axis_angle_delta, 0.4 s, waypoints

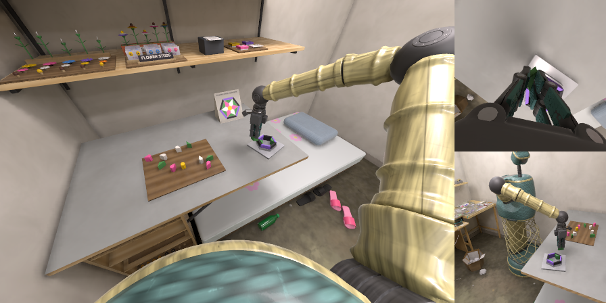R 794 -300 112, 0 0 -100, 76 -65 0, 12. Base. Head -10 44. Camera 131 -16 653, 71 -13 -70, -18 -98 0

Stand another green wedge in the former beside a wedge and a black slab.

position: 2.9 -8.5 -0.1; rotation: -0.02 -0.03 1.00 11.9; gripper: 0.8
base: 0.0 0.0 0.0
